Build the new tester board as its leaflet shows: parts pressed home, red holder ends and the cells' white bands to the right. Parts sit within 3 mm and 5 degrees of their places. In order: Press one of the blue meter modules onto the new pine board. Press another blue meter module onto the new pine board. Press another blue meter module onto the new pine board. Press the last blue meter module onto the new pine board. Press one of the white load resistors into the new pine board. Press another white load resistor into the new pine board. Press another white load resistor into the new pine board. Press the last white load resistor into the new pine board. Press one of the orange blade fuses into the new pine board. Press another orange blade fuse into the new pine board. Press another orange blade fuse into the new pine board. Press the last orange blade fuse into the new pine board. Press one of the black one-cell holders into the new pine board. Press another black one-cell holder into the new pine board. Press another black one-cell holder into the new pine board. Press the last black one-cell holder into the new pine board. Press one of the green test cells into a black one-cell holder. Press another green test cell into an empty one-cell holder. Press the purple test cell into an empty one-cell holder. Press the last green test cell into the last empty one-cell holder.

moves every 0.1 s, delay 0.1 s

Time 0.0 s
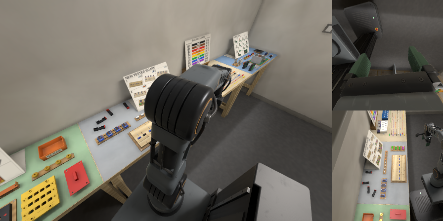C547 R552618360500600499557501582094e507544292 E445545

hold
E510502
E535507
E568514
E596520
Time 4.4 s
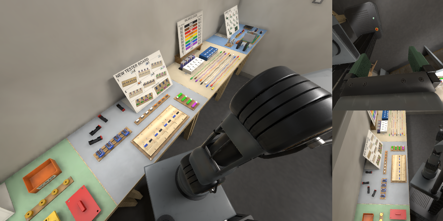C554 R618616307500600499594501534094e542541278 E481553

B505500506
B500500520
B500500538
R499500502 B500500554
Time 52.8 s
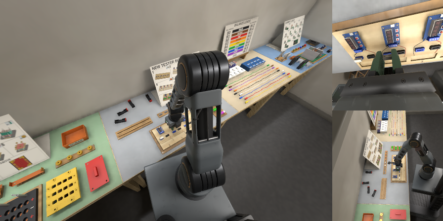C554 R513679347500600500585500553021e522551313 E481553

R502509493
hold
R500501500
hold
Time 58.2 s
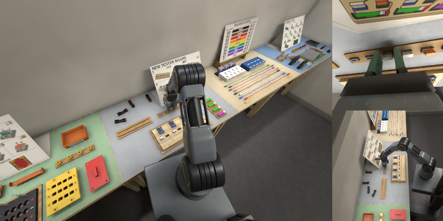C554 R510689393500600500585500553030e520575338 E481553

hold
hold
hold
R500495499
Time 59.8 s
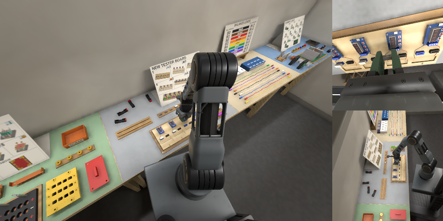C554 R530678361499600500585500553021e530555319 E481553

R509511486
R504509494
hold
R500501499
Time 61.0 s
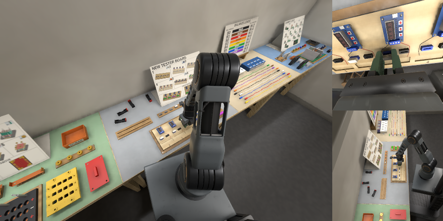C554 R533684356500600500585500553021e533556320 E481553

R500508500
R500509500
hold
hold
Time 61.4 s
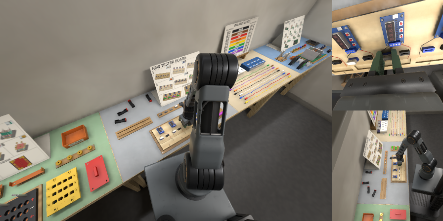C554 R533685356500600500585500553021e533557322 E481553

R500503500
R500502500
R500501499
hold
hold
R500501500500500500510
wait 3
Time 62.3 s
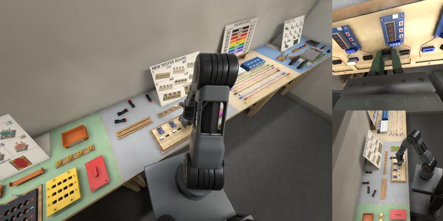C554 R533685356500600500585500553022e533557322 E481553

hold
hold
R500495500
R499486501
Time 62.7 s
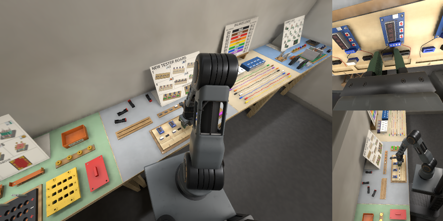C554 R533685356500600500585500553031e533557322 E481553

R496483510
R492487525
R489493537
R487497541
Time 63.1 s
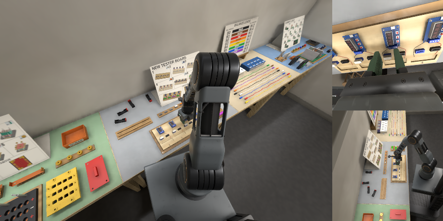C554 R531679363500600500585500553031e532555319 E481553

R487499541
R487500541
R487500541
R487500541
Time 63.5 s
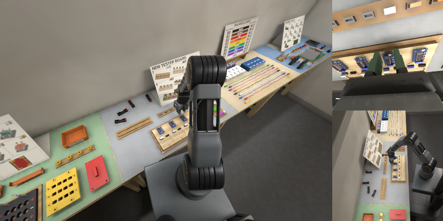C554 R525679381500600500585500553031e529561327 E481553

R488504538
R489510534
R492513525
R496514513
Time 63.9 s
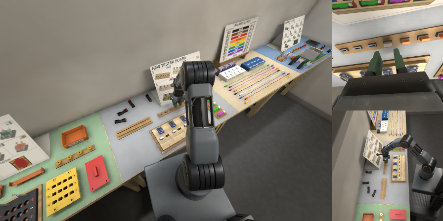C554 R520682396500600500585500553031e526570335 E481553

R499511504
hold
hold
R500500500
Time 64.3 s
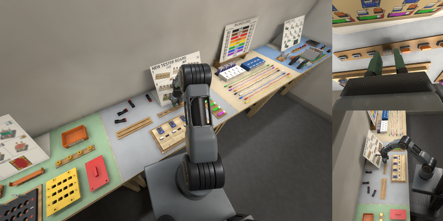C554 R519685398500600500585500553031e525575338 E481553

hold
R500502500
R500506500
R500509500
R500508500
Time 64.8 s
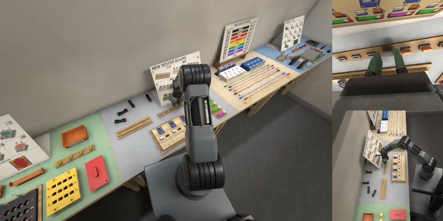C554 R519687398500600500585500553031e525575339 E481553

R500505500
R500503500
R500502500
hold
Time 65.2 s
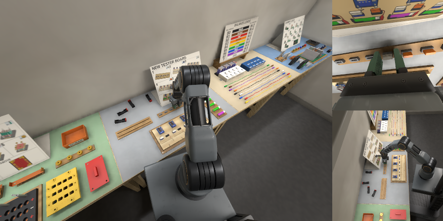C554 R519689398500600500585500553031e525577340 E481553

R500500500500500500469
hold
hold
hold
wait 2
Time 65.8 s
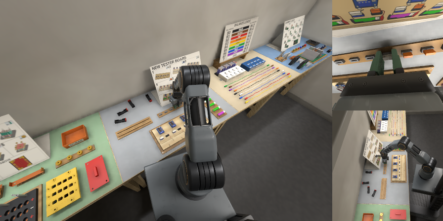C554 R519689398500600500585500553021e525577340 E481553

R500499500
R500491500
R501481498
R507474493
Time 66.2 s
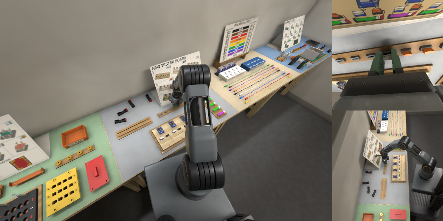C554 R519687398500600500585500553021e525576339 E481553

R516474485
R525483477
R532493471
R535498468
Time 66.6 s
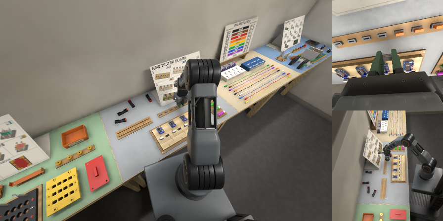C554 R528678391500600500585500553021e529567333 E481553

R536499467
R535500467
R535502468
R531505472
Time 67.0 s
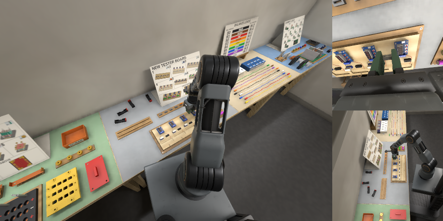C554 R543677377499600500585500553021e536560326 E481553

R526507477
R517510485
R509511492
R503508497
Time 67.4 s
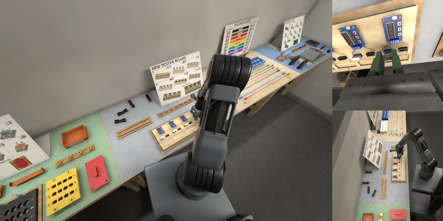C554 R553681368499600500585500553021e542559323 E481553

hold
hold
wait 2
R500501500
R500503500
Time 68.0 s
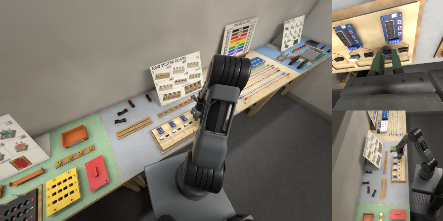C554 R553682368500600500585500553021e543560324 E481553

R500504500
R500504500
R500505500
R500506500
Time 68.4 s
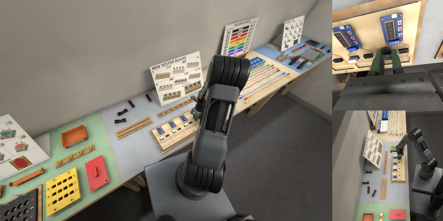C554 R553683368500600500585500553021e543560325 E481553

R500507500
R500509500
R500509500
hold
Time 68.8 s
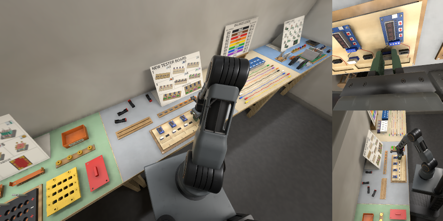C554 R553684368500600500585500553021e543561326 E481553

R500503500
R500501500
hold
hold
R500501500500500500510
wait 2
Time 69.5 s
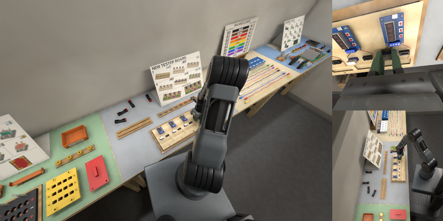C554 R553685368500600500585500553021e543561326 E481553

hold
hold
hold
R499495500
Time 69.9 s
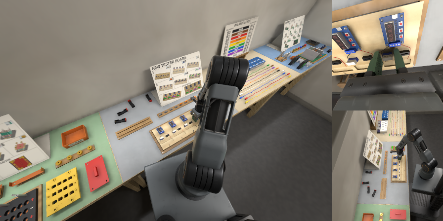C554 R553685368500600500585500553031e543562326 E481553

R499486501
R494482509
R486487522
R480493531500500500497
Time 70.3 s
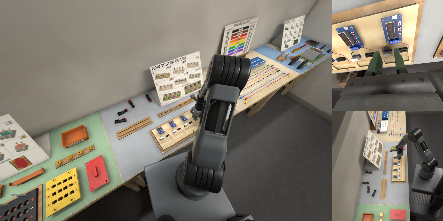C554 R552680370500600500585500553031e542559324 E481553

R478497534
R478499534
R478500534
R478500534
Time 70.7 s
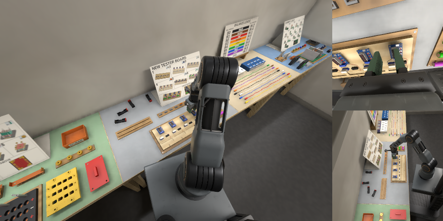C554 R543679383500600500585500553031e537563329 E481553

R478500533
R479503532
R480508530
R485512523
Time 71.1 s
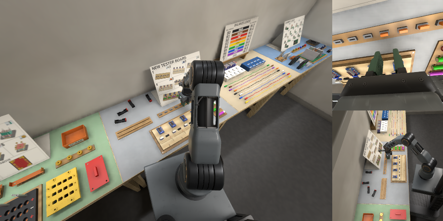C554 R533679398500600500585500553028e532571336 E481553

R492513513
R498510505
R499505501
R500501500500500500500
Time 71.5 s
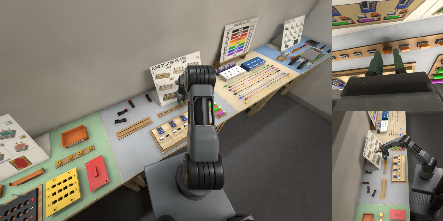C554 R529684404500600500585500553028e530578341 E481553

hold
hold
R500505500
R500510500
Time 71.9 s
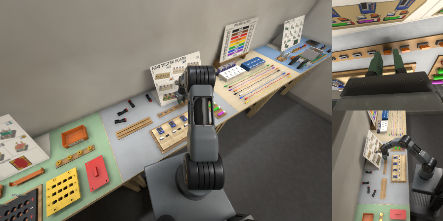C554 R529684404500600500585500553028e530578341 E481553

R500511500
R500508500
R500505500
R500503500
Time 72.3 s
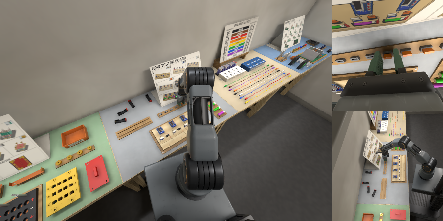C554 R529688404500600500585500553028e530580342 E481553

hold
hold
R500500500500500500472
hold
hold
